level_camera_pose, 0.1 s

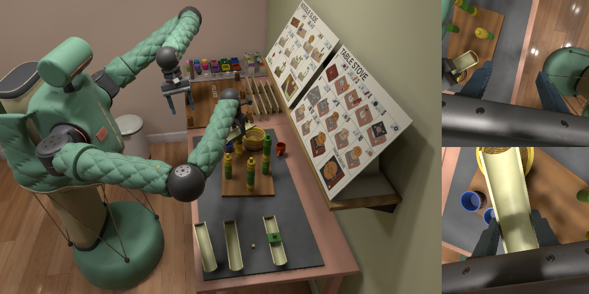R 46 969 1215, 18 97 17, 70 -1 -71, 47. L -183 760 1104, 18 95 -23, -98 17 -9, 66. Camera 1155, -3 66 75, 100 4 0
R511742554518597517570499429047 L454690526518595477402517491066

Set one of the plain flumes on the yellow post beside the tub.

R511746554518597517570499429037
